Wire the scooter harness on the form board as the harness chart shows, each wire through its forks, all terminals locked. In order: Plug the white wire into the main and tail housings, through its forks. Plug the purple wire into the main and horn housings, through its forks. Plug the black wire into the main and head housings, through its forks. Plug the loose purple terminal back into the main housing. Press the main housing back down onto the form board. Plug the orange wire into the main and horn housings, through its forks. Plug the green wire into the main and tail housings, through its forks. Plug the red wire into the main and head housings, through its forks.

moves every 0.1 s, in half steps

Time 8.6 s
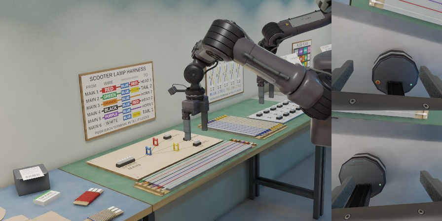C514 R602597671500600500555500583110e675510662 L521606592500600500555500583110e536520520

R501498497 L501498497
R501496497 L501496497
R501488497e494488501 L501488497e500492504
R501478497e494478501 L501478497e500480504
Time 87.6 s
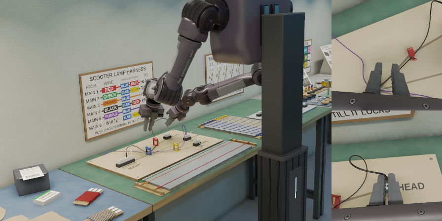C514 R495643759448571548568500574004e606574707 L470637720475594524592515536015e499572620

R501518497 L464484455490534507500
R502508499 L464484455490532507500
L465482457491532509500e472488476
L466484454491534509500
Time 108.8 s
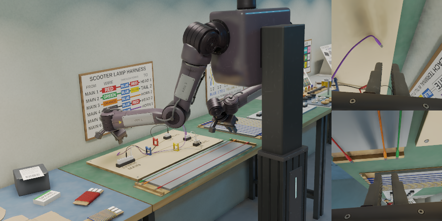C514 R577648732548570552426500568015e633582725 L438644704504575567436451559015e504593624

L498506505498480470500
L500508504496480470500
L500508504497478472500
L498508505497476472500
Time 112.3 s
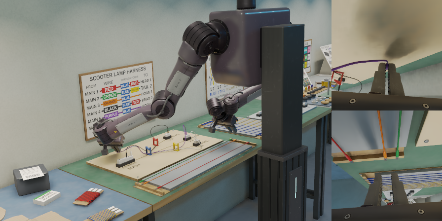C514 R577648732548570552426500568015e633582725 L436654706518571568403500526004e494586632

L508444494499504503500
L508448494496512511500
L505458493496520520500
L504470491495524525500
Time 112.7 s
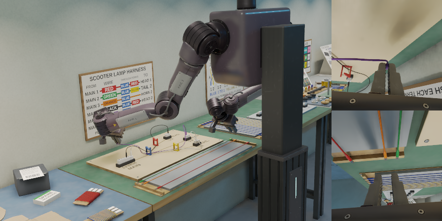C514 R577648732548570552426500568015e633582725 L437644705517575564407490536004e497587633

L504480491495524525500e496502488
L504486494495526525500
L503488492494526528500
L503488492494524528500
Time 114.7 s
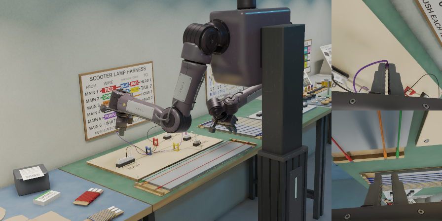C514 R577648732548570552426500568015e633582725 L443633695484585550510451586004e504595605

L515490477502526526500
L517490471502526526500
L521490465502526526500
L523492462501526524500
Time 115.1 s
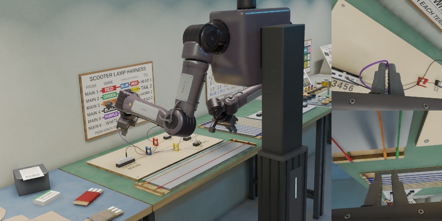C514 R577648732548570552426500568015e633582725 L447631688478580556540455580004e507594591

L526496458499526525500
L527498455495524527500
L528502457492522529500
L526506462490520529500
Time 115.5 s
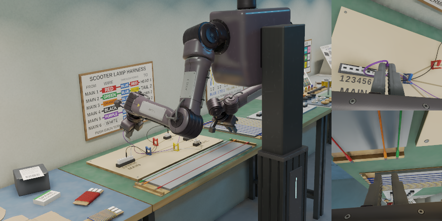C514 R577648732548570552426500568015e633582725 L453631679472577557562469572004e512590576

L523508466490518529500
L521508470490516529500
L521512474491514531500
L518522478493514530500
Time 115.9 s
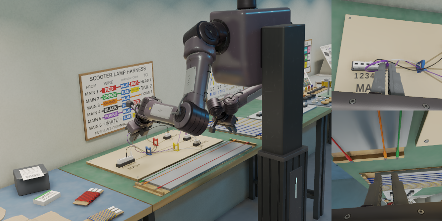C514 R577648732548570552426500568015e633582725 L457634673462574555575490565004e515583563

L513534482495512527500
L504544489497506517500
L496548496499502507500
L489538505
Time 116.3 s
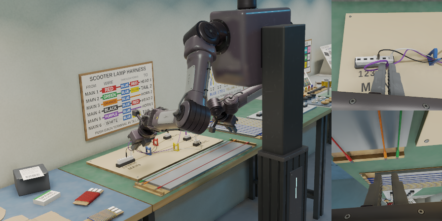C514 R577648732548570552426500568015e633582725 L457644671456571556579500562004e517581560

L487526511
L486516512
L485508514
L487502513
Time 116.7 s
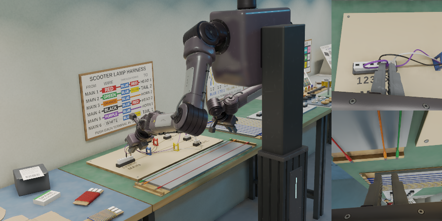C514 R577648732548570552426500568015e633582725 L453647674456571556578500562004e515584564

L489502510
hold
L500498500
hold
hold
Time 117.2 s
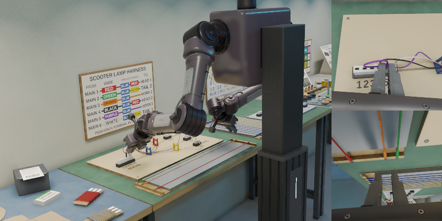C514 R577648732548570552426500568015e633582725 L452647675456571556578499562004e514585566

R495488498496504509497 L504498496498504501500
R487476495490506516500 L509498491498510501500
R483468493487508522500 L512496488500518500500e479480479
R480466492487508529500 L511496486500526500500
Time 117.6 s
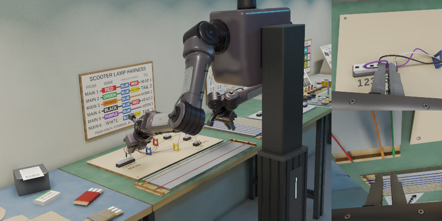C514 R574643731542579545430497571012e636582724 L453647674460571558583500556004e512583563

R476470492493506535500 L504496489500530500500
R477476494498502537500 L501498493500530500500
R479480493503500537500 L500498496502530499500
R481484494507500537503 L498500496500532500500
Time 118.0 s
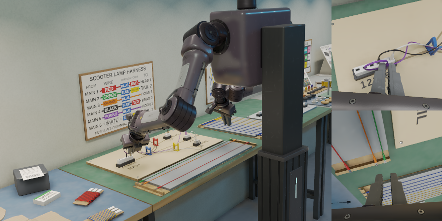C514 R568638729520588542434480573012e644580722 L454647672475571566593500536004e505578560

R484488495509498536500 L498498496500532500500
R482488495509498536500 L498498496500530500500
R481488494510498538500 L500498496500524500500
R479488493507498537495 L500498496500518500500
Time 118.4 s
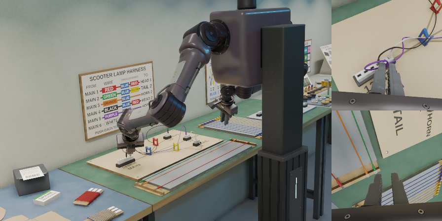C514 R564635728495587549442458570015e650571728 L453647672490571570599500515004e497574561

R476488492505498538500 L501498497500512500500
R472488489501496538500
R466486490495496536500
R461484484490496534500
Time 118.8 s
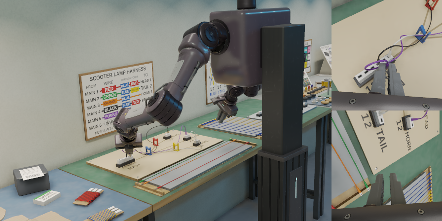C514 R557632727470582549455443568010e650562735 L453647671494571570600500509004e495573562

R459484485487498527500e531506473
R462488486483498520500e527508473
R461490488480496514500e518516473
R462494487479496508500e505534469
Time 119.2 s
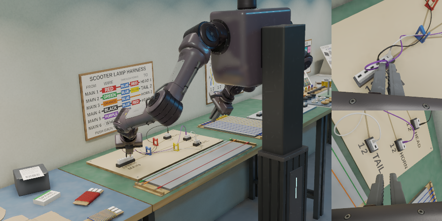C514 R549630724457581540463444574010e656564729 L453647671493571570600500509004e495573562

R465496488479498504500e487552464
R466496490479498502500
R462498490478500500500
R453500486474500497500e417570472
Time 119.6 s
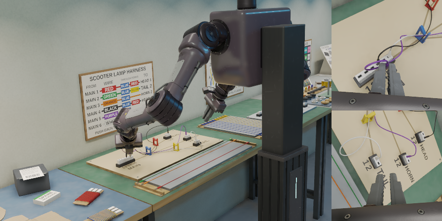C514 R539629722454585524463457582010e650577721 L453647671493571570600500509004e495573562

R443502484470500495500e394558493
R428510482469500491500e374546502
R412516477471500490500
R405524471480500492500
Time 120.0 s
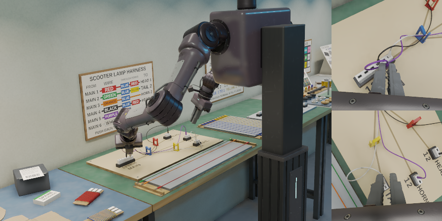C514 R525630719457590507463476589010e624587720 L453647671493571570600500509004e495573562

R405532471488502495500
R410540476489502496500
R415548477488500495500
R426556481484502490500
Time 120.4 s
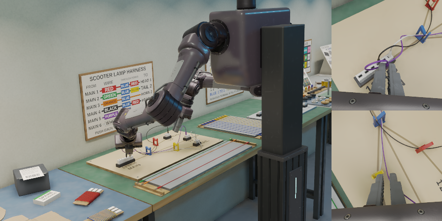C514 R504638713462592497462488592010e603588717 L453647671493571570600500509004e495573561

R439558486483504488500
R465552493489502492500
R491540500
R505522502
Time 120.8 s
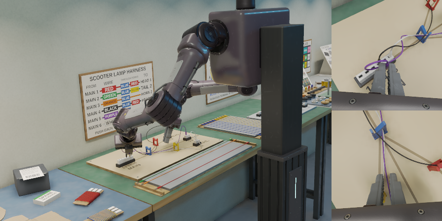C514 R492651710469594487463500593010e591586715 L452647671493571570600500509004e495573561

hold
hold
hold
R501500502
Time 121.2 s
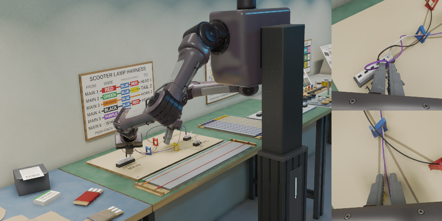C514 R492652710468594488463500593010e592586715 L453647671493571570600500509004e495573561

hold
L503498501
L504498503
hold
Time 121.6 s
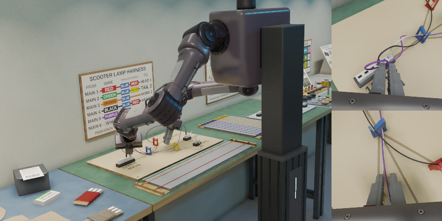C514 R492652710468594488463500593010e592586715 L453647672493571570600500509004e495573562

hold
hold
R505504502501494497500
R506510504503488492500
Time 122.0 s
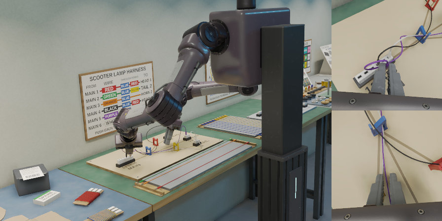C514 R493653711470595488461500592010e591586715 L453647672493571570600500509004e495573562

R506512504504484489500
R505514502504486491500
R504518500504492494500
R504520498
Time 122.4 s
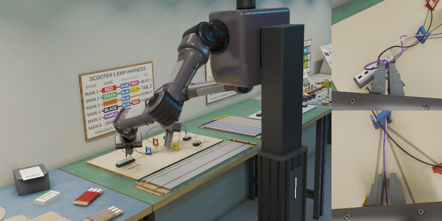C514 R493657711477597488453500588010e586584716 L453647672493571570600500509004e495573562

R504518498
R504514500
hold
R503502501
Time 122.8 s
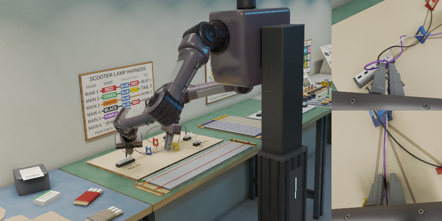C514 R493660711477597488453500588010e586584715 L453647672493571570600500509004e495573562

R500504504
R499504507
hold
hold
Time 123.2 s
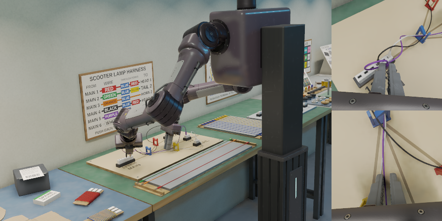C514 R493660712477597487453500588010e585583715 L453647671493571570600500509004e495573562

hold
R502502504501500502490
hold
R503504501
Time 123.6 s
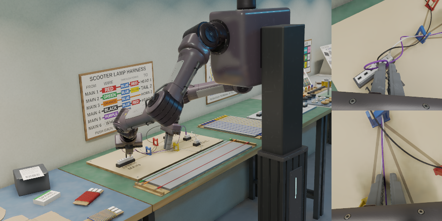C514 R493660712477596487453500588010e585583716 L453647672493571570600500509004e495573562

hold
hold
hold
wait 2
R502498504
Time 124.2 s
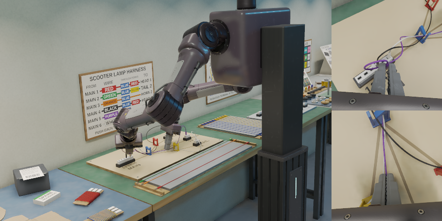C514 R493660712477596487453500588001e585583715 L453647672493571570600500509004e495573562

R501492506
R501490515500494500500
R499490525500488500500
R497494535500482500500
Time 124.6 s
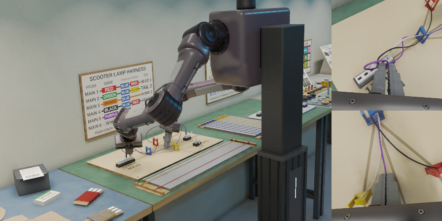C514 R492658716478597486447500585001e583581717 L453647672493571570600500509004e495573562

R499498538500482500500
R502500539501486502500
R503498538501490502500
R507498537500494500500
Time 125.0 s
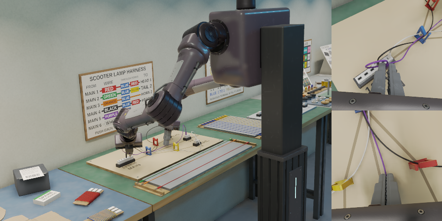C514 R492659725479596484439500579001e580577720 L453647672493571570600500509004e495573562

R508498534
R510500533500498500500
R510498533
R510498529
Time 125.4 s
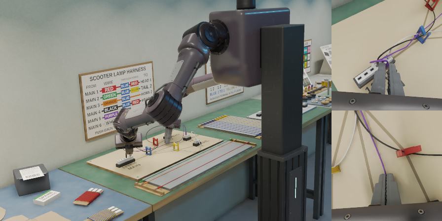C514 R493659732480596483438500579001e578574723 L453647672493571570600500509004e495573562

R509498522
hold
hold
hold
hold
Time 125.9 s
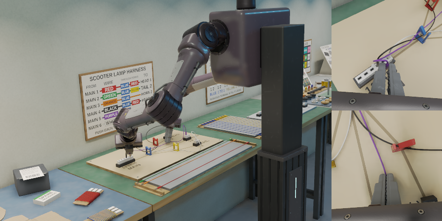C514 R494659734480597484438500579001e578573724 L453647672493571570600500509004e495573562

R504500500
R507500501
hold
hold
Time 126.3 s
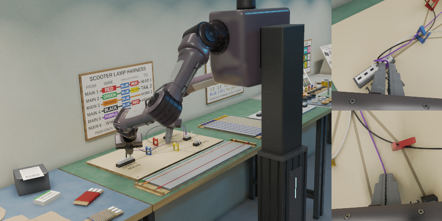C514 R494659735480597484438500579001e578573724 L453647672493571570600500509004e495573562

hold
R506498504
R511496508
R514496511
R515498513
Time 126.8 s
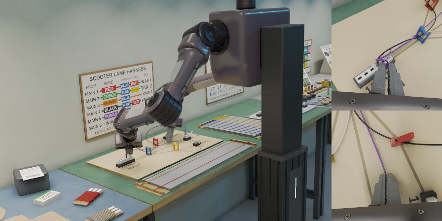C514 R496659736480597484438500579001e580573725 L453647672493571570600500509004e495573562

R516498514
R516498514
R515498513
R512498510
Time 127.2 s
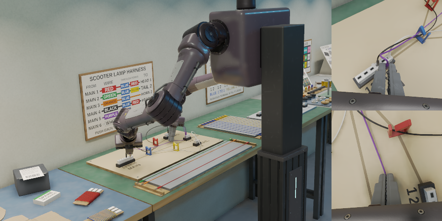C514 R498659739480596484438500579001e582573726 L453647672494571570600500509004e495573562

hold
R505498502
hold
hold
R505498502 L504496500500490500500
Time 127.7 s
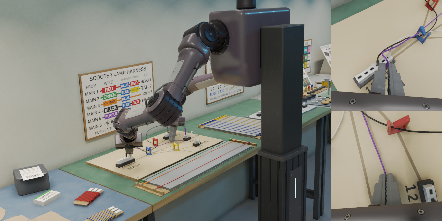C514 R499659740480597484438500579001e582573726 L453647672493571570600500509004e495573562

R506498504 L504496500500480500500
R509498504 L505498502501470502500
R509498504 L504498503501464502500
R509498504 L504498503500462500500
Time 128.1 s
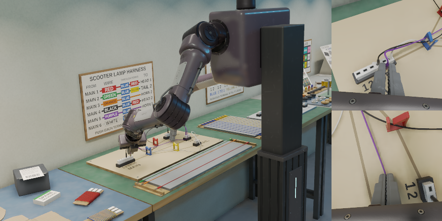C514 R500659741480597484438500579001e583573727 L453647672479571568596500530004e502576560

R508498507 L503498505500464500500
R511498508 L498498510501464502500
R512498510 L497498513501466502500
R512498510 L495498513500474500500
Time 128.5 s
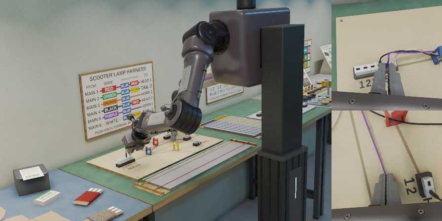C514 R501659743480596483438500579001e584573728 L453647674462571560584500554004e511582563

R511498508 L496498511500482500500
L498498505
hold
hold
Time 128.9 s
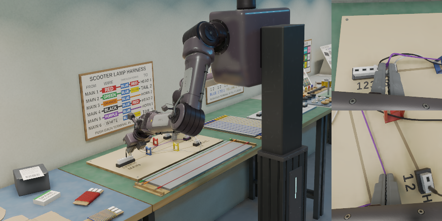C514 R502659744479596483438500579001e584573728 L452647676457571556580500561004e513585565

R501498497 L499500503
R500498496 L496502506500498500500
R498498496 L498502505
R498498496 L499502503
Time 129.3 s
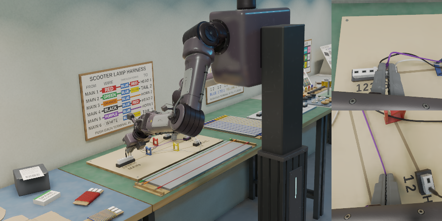C514 R502659743480597484438500579001e584573728 L451647677457571556579500561004e513585567

hold
hold
hold
hold
L503502501
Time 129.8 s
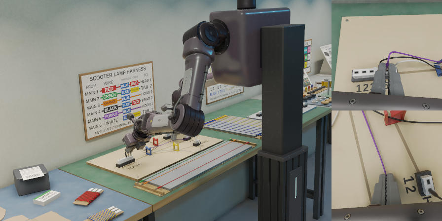C514 R502659743480597484438500579001e583573728 L451647677457571556579500561004e513585567

hold
L503504501
L503508501
L503510501
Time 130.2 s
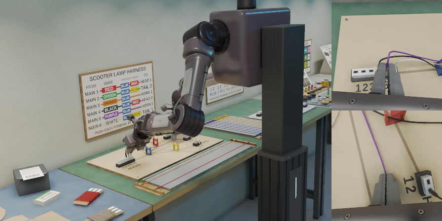C514 R501659743480597484438500579001e583573728 L451649677457571556579500561004e513586567

L501508502
L502506499
L502508499
hold
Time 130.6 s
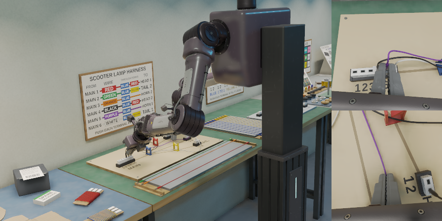C514 R502659743480597484438500579001e583573728 L451650677457570556579500561004e513586567

L502506499498500501500
hold
hold
L502506499
L502508499
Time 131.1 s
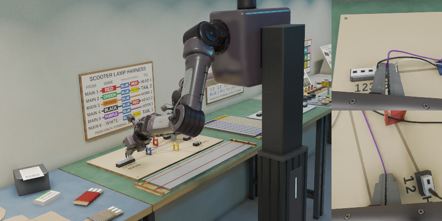C514 R502659743480597484438500579001e583573728 L451650677456570556579500561004e513586567

L502510499
L503510501
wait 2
L502506499
L504510498
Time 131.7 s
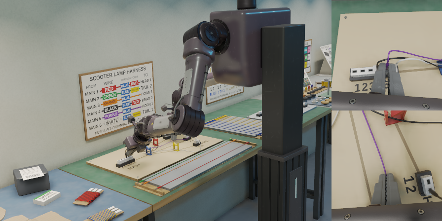C514 R502659743480597484438500579001e583573728 L451651677456570556579501561004e513586568

L504516498
L504522496
L504526496
L504528496
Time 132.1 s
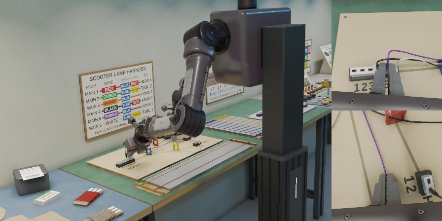C514 R502659743479597484438500579001e583573728 L451652677456569557579501561004e513586568

hold
L505514497
L504508498
L504504498
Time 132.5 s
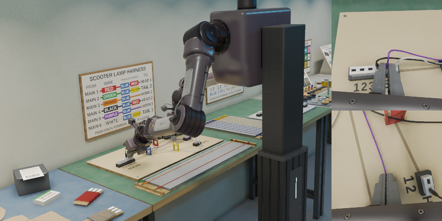C514 R502659743480597484438500579001e583573728 L451652677456569557579501561004e513586568

hold
hold
L502502499
R504500498503500501510 L502500499499500498510
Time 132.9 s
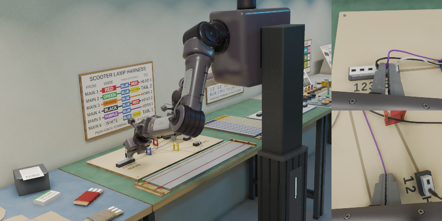C514 R501659743479597484438500579001e583573728 L451652677456570556579500561004e513586568

L502500499499500498505
R502498499500500500500
hold
hold
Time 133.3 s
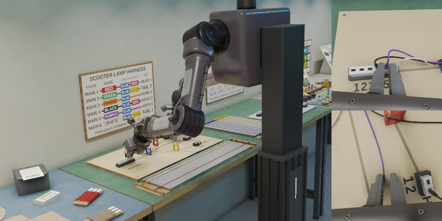C514 R501659743479597484438500579010e584573728 L451652677457571556579500561007e513586568

hold
hold
L504502496
L507502492
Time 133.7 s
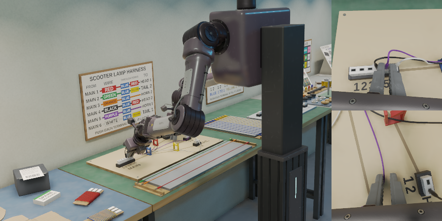C514 R501659743479597484438500579010e584573728 L451652676457570556579500561007e513586568

L508502489
L512502488
L515502481
L515498481
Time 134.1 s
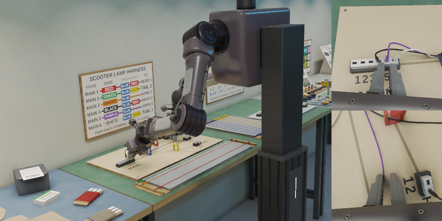C514 R501659743480597484438500579010e584573728 L453653674457571556579500561008e514585566

L509496491
hold
hold
hold
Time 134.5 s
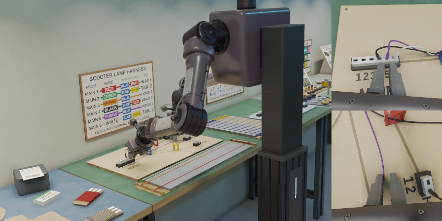C514 R501659743480597484438500579010e584573728 L454653673457571556579500561008e515585565

hold
L499494494493498495492
L496490488488496488500
L492486488482494482500
